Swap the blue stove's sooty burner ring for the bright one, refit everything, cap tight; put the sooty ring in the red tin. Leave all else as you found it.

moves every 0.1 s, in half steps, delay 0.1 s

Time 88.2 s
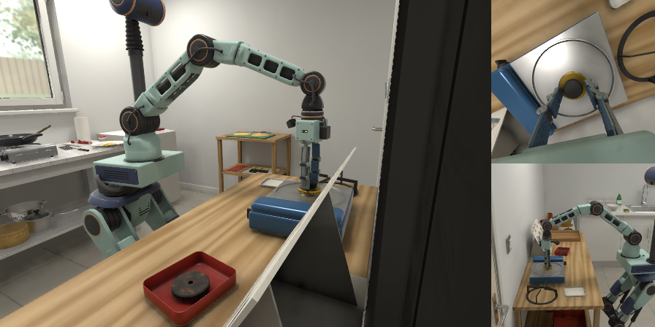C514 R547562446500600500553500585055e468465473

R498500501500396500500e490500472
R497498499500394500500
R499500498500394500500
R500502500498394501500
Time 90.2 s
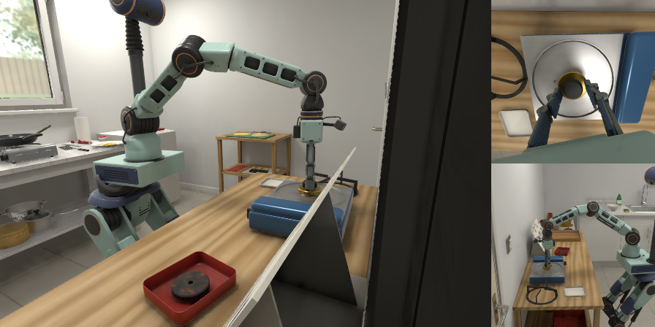C514 R547562446500600500479500402055e461471453

R500500500500500500460
R500500500500500500460
R500500500500500500460
R500500500500500500490
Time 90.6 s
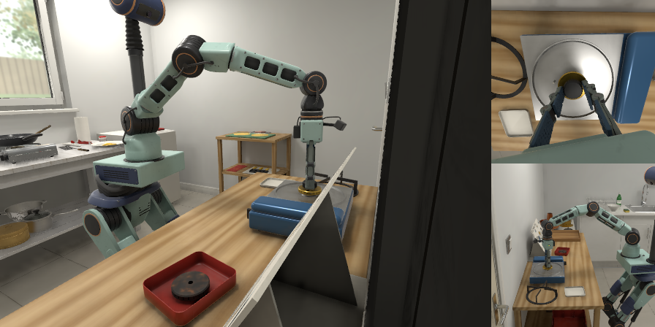C514 R547562446500600500480500402043e461471453

R500500500500500500490
R500500500500502500490
R500500500500530500500
R500500500500572500500
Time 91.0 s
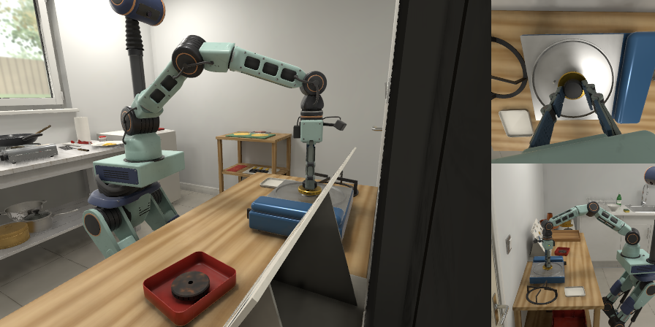C514 R547562446500600500479500402043e461471453

R500500500502600499500e505494513
R500502500502608499500
R500500500502610499500
R500500500501610497500
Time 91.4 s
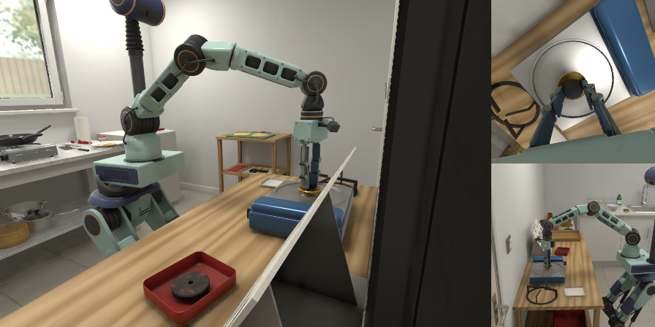C514 R547562446500600499424499435043e462469456

R500500500501608497500
R500502500501610497500
R500502500501610497500
R500500500501608497500
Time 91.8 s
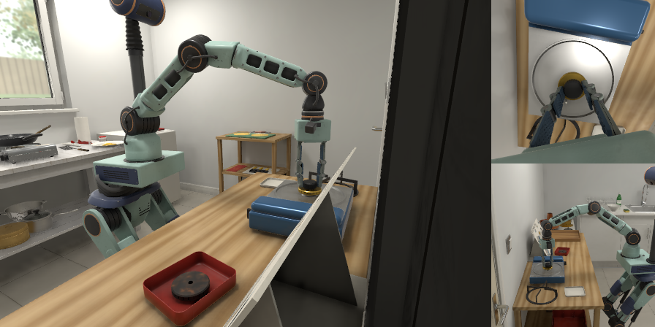C514 R547562446499600500401499513043e464467461

R500500500499608498500
R500502500499608498500
R500502500499608498500
R500502500499608498500
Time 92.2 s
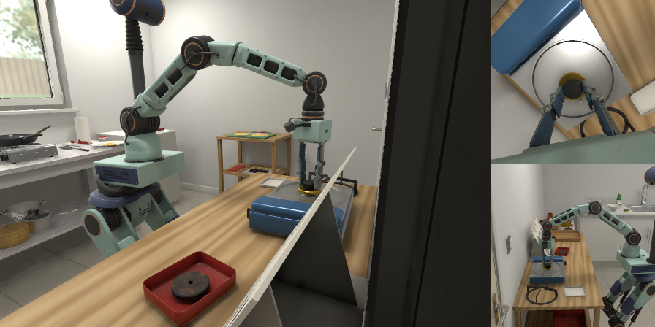C514 R547562446499600501442499581043e466466466

R500502500500608500500
R500502500500610500500
R500502500500610500500
R500502500500608500500
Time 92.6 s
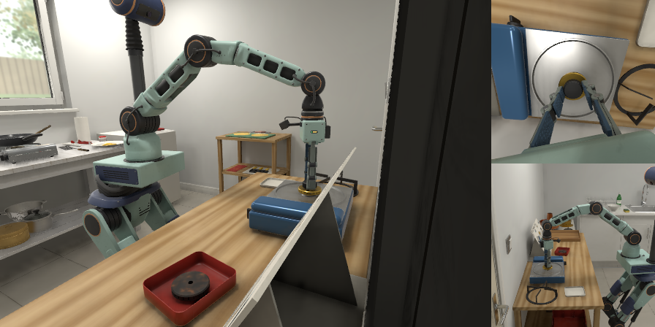C514 R547562446500600501520499598043e467465471

R500502500500608500500
R500502500500608500500
R500502500500610500500
R500502500500608500500
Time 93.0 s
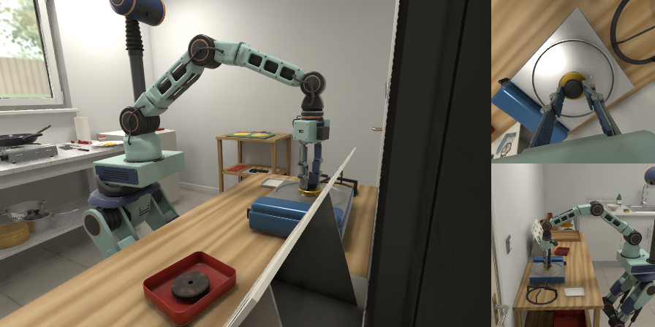C514 R547562446500600500586500552043e469465476

R500502500500610500500
R500502500499610498500
R500502500499608498500
R500502500499610498500
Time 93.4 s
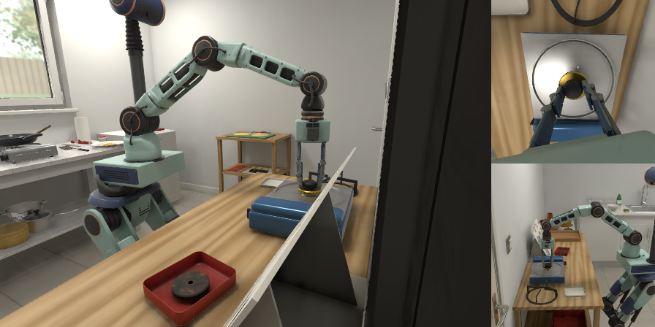C514 R547562446500600500596500473043e471465481

R500502500499610498500
R500502500499610498500
R500502500499608498500e506502517
R500502500499608498500
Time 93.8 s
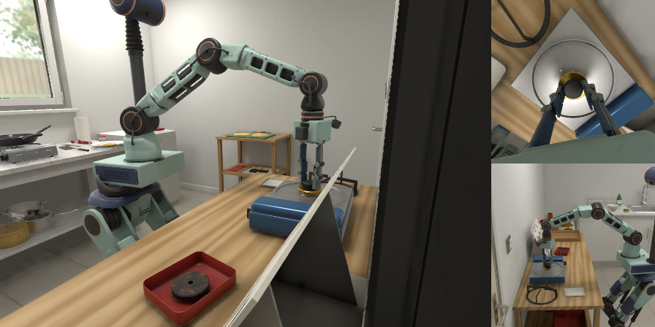C514 R547562446500600501545501411043e473466486

R500502500499596498500
R500502500500580500500
R500502500500554500500
R502502499498526501500
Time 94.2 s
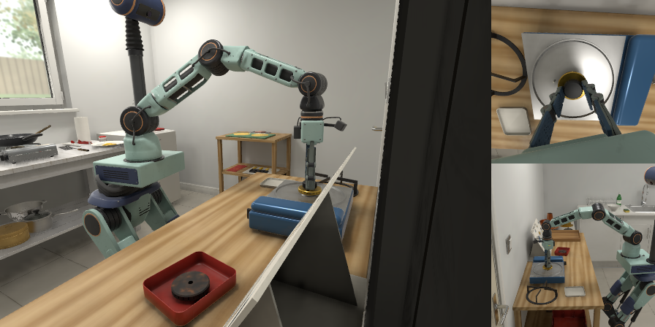C514 R547562446500600500477500403043e474467489

hold
hold
R500500500500508500500
R500500500500514500500
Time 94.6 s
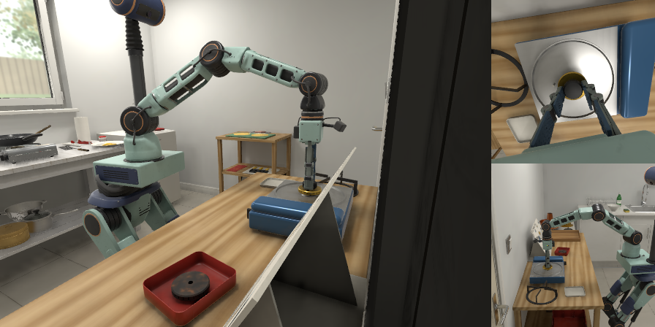C514 R547562446500600500466500406042e475468490

R500500500500516500500
R499500498500516500500
hold
R498500501500508500500
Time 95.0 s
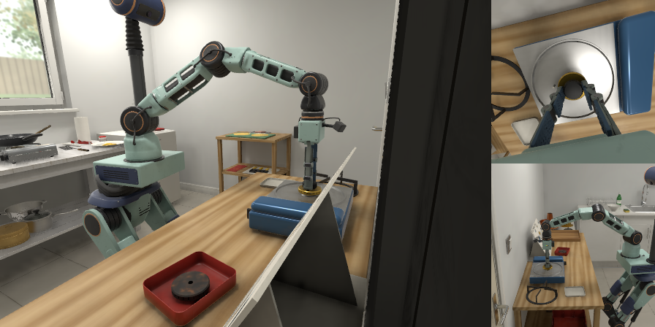C514 R547562446500600500458500409042e475468490

hold
hold
R498500501500506500512
hold
hold
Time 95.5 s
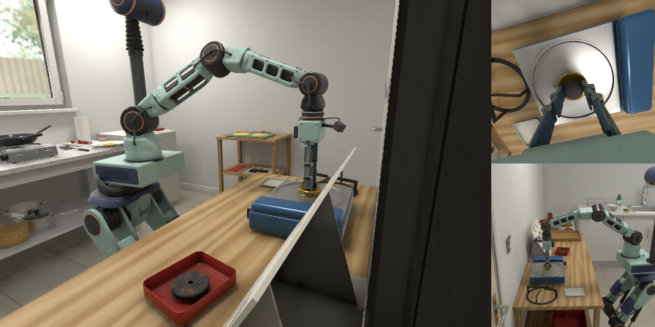C514 R547562446500600500457500410042e475468491

hold
hold
hold
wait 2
R500476500
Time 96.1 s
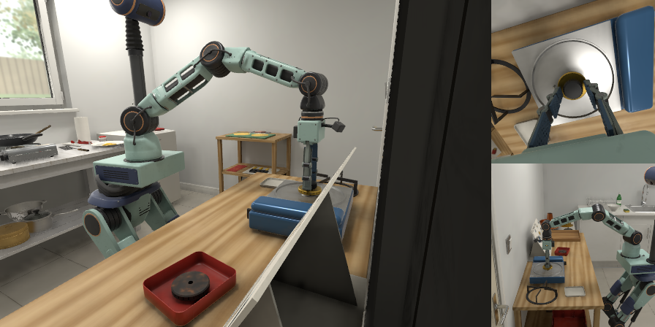C514 R547562446500600500455500411054e475468491

R500454500499498498500
R503454507499494496500
R507466514497486493480
R512476521494478489500
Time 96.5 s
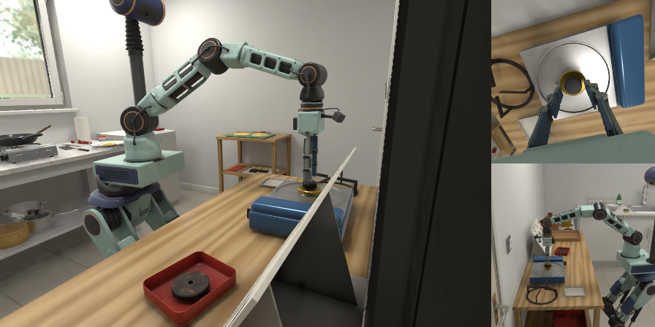C514 R547555446502600499457500410054e473465491

R516480526494474485500
R517486530496470482500
R518488532495468481500
R518490532495468481500
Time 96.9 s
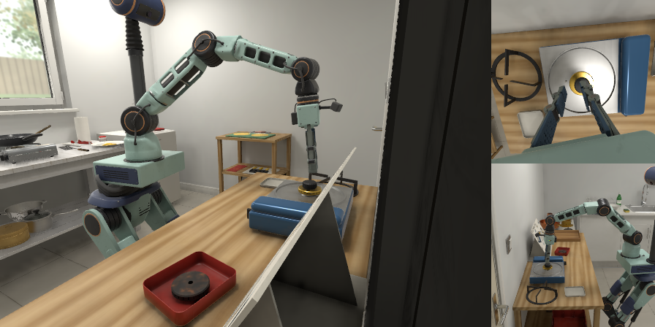C514 R550551452513599497474500403034e468458495

R519492534497468482500
R518494532499468481500
R516496532501468480500
R516496532501468480500
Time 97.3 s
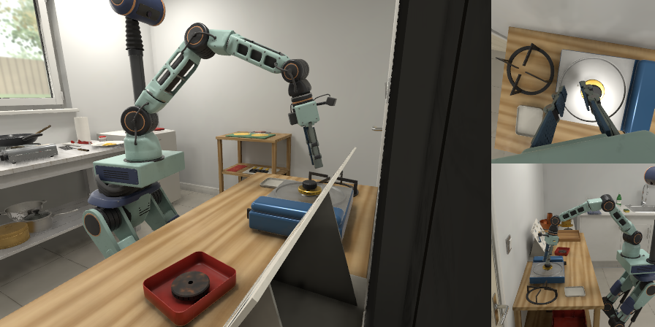C514 R554549459527596499498500400034e461452496

R518498532503468480500
R518500532504470482500
R518504532506468481500
R516506532506468483500
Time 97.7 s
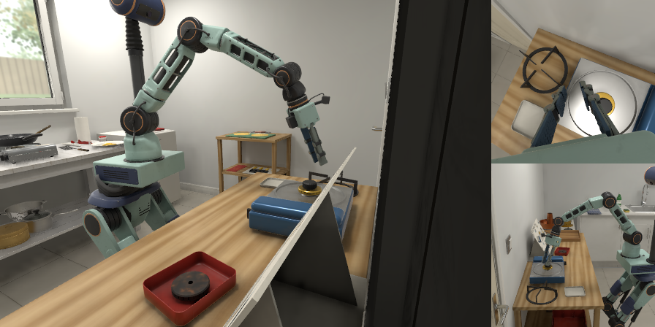C514 R558549466540591509522500402034e457448492

R516510532508468482500
R517516534508468482500
R516520532511468483500
R516522530511468483500
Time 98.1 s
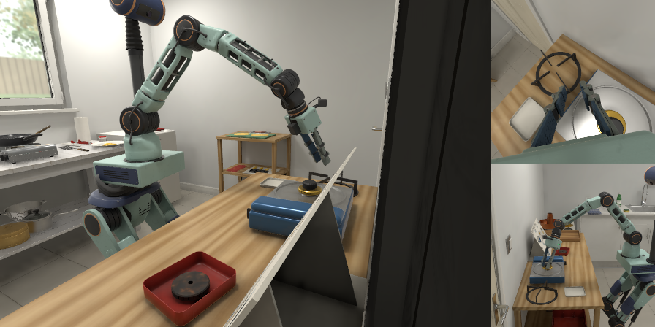C514 R562551473548584524545500411034e456449484

R516526530511468483500
R516530532511470485500
R515532529512472487500
R510526522511478489500
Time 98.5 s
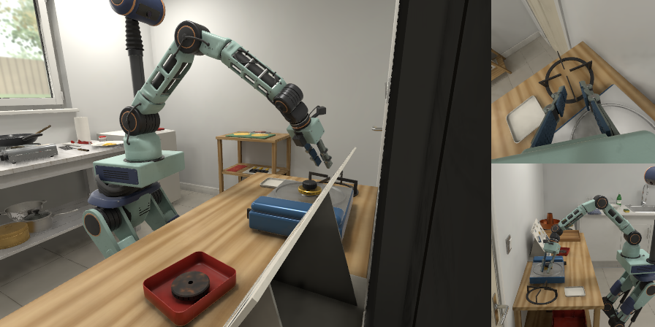C514 R566556480550576542565500424034e460456473

R507518514508486493500
R503510507
R501502504502498499500
hold
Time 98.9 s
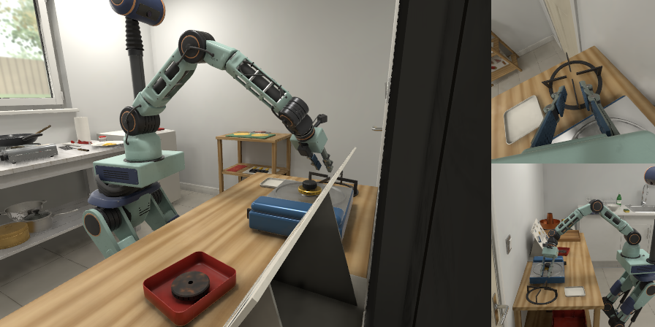C514 R567561483548571552573500432034e463462468

hold
hold
R508520510500500500490
R518538521
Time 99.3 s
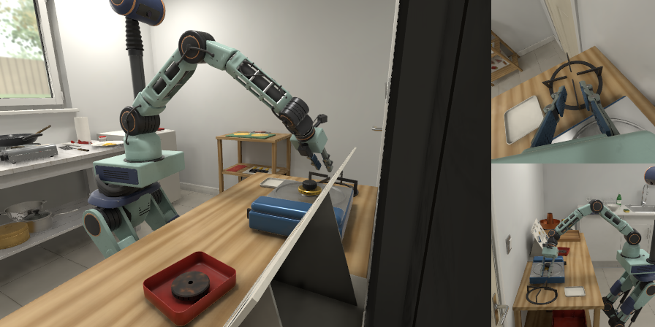C514 R568561484548570552573500432034e463462468

R526550529
R526550531
R522542526
R518530521
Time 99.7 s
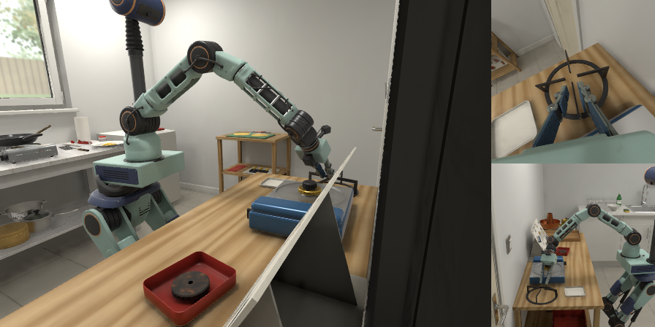C514 R573571490548570553574501432024e469469468

R510512509
hold
hold
R500500500
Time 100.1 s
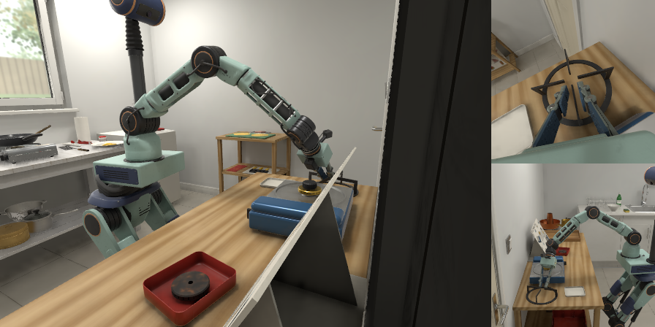C514 R575574492548570552573500432024e472472469

hold
R500500500500500500476
hold
hold
hold
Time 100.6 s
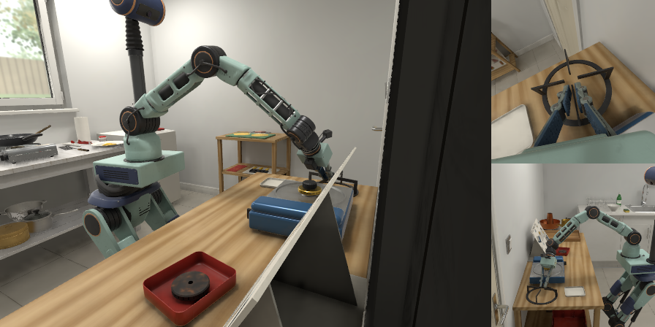C514 R575574492548570552573500432006e472472469

hold
hold
hold
hold
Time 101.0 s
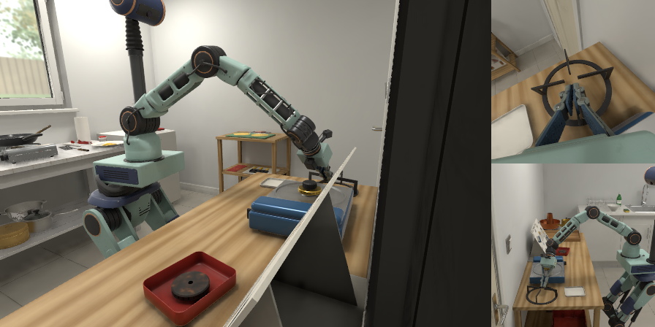C514 R575574492548570552573500432003e472472469

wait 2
R500486500
R500470500
R501462502
R500468500
R499480498
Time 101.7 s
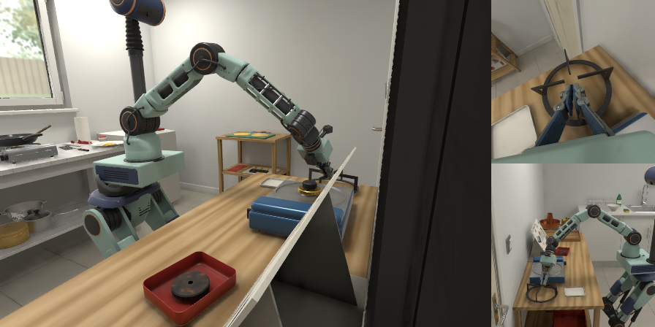C514 R575569492548571552573500432003e470469470

hold
R500498500
hold
R500494500
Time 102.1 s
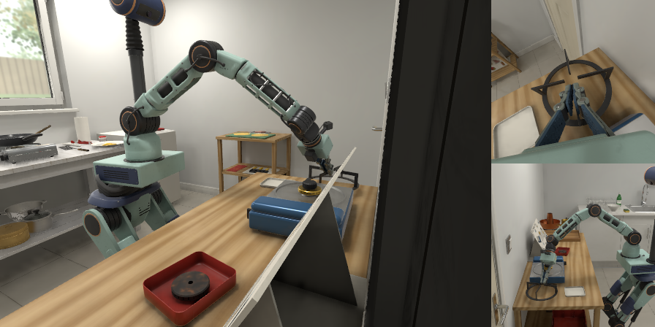C514 R575567492548571552573500432003e470468471

R499474498
R499450498
R497428497500502500500
R493418494
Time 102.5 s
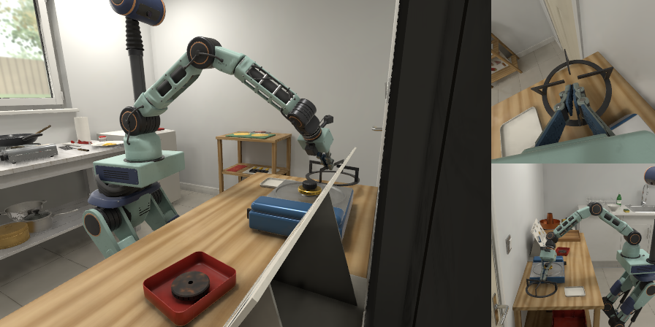C514 R575560491548571552573500432003e468466472

R489424487501504497500
R483442477501506497500
R467454457502512499500
R452462439500518500500
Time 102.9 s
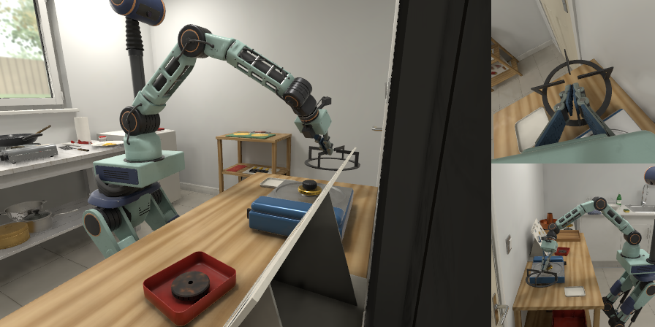C514 R572545487551570550570500429003e462457474

R440472426500520500500
R436482419500522500500
R435492417503522501500
R433496416501524502500
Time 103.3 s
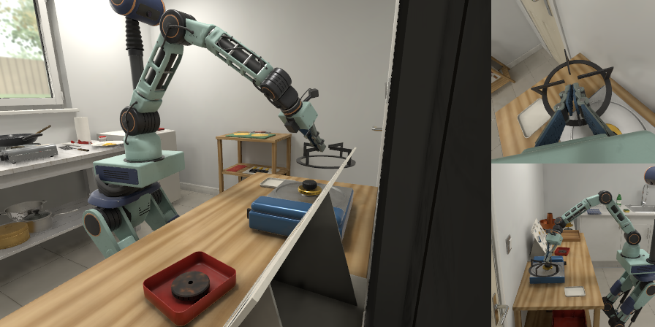C514 R559540471559570541557500418003e449447473

R433498416500524500500
R433498416500522500500
R439500422501520502500
R444500431501520502500
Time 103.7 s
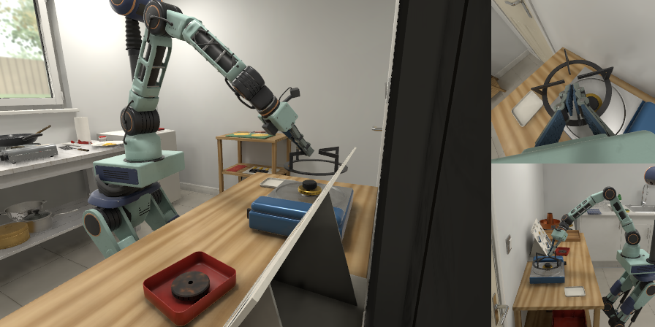C514 R544540453565570530542500409003e439442471

R456500446500516500500
R468500461500510500500
R483512478500506500500
R492518490
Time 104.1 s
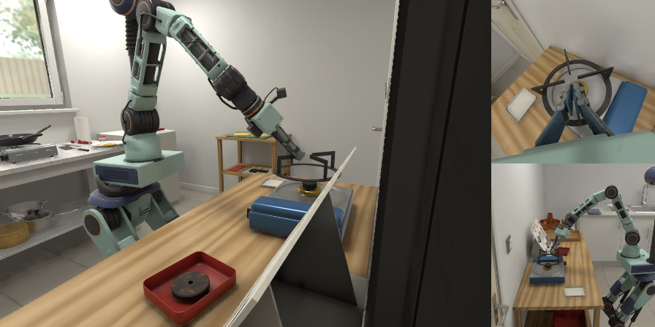C514 R536541442567571523532500405003e433439471

R497514497
hold
hold
hold
hold
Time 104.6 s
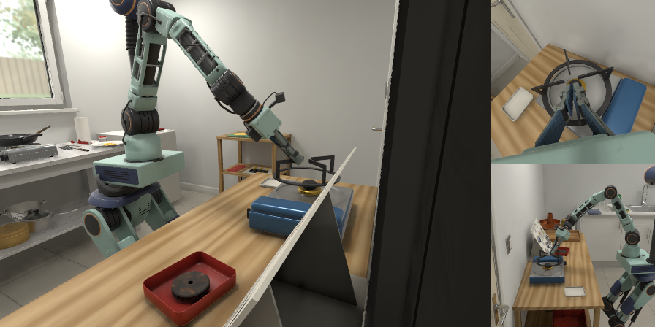C514 R535543442567571523532500405003e434440469

R508520504
R515542507
R517556506
R512554504
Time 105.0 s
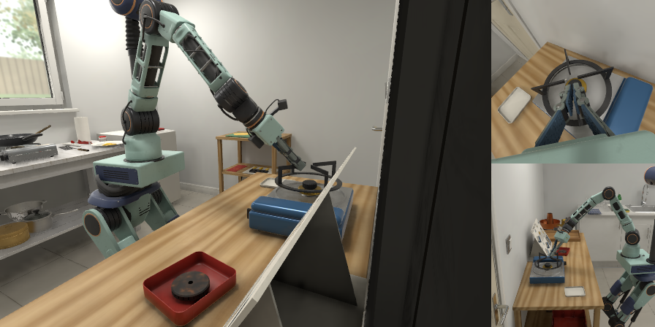C514 R537549443567571523532500405003e436442467

R507540502
R503524501
R498514501
R498512501
